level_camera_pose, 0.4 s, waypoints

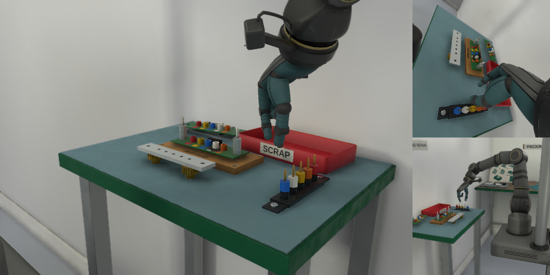R 89 125 458, -1 100 -3, -18 3 98, 15, tips 12 20 104, 12 59 106, 5 36 59. Base. Camera 206, 0 27 96, 100 0 0
R522531364499600497482503598015t500500500i500500500m500500500 B500500500

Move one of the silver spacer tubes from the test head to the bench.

R514531389500600500517501599015t500499500m500500502
